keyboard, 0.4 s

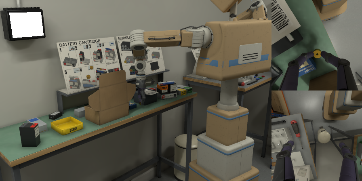R 700 425 2074, 0 100 0, -85 0 -52, 126, tips 0 -74 146, 0 74 147. L 23 558 1632, 0 100 -1, 29 -1 -96, 17, tips 0 19 144, 0 -15 146. Base. Camera 602, -1 28 96, 100 2 0

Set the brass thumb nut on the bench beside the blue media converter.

L> f25 x14
